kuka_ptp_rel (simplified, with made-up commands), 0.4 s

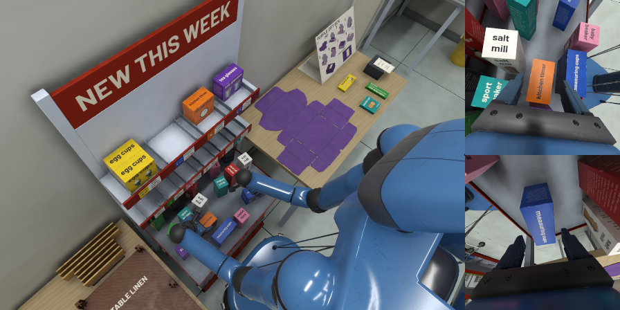R joints -19 6 79 -18 -99 127, 415 -172 810, -13 -38 -92, 95 -31 -1, 73. L joints 6 8 73 35 -87 80, 475 132 821, 0 -58 -82, -100 0 0, 74. Torso joints 777. Base. Camera 191 387 2160, 28 -40 -87, -74 -67 7

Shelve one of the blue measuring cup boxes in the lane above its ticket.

R: PTP_REL {A1 17.12, A2 -9.41, A3 12.81, A4 22.94, A5 11.52, A6 -17.05}
R: GRIP(77.6)
L: PTP_REL {A1 0.14, A2 0.17, A3 -0.35, A4 0.05, A5 0.02, A6 -0.19}
